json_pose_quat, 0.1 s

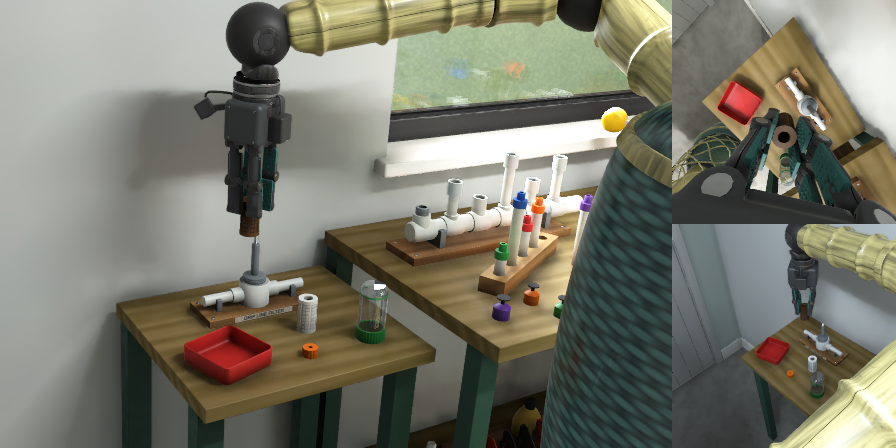R 736 51 201, 1 0 -100, 46 -89 0, 25. Camera -259 755 646, 70 -61 -36, -63 -77 7
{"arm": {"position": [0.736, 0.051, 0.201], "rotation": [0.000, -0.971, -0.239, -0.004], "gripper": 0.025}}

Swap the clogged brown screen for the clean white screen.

{"arm": {"position": [0.702, 0.086, 0.189], "rotation": [0.002, -0.971, -0.239, -0.003], "gripper": 0.020}}
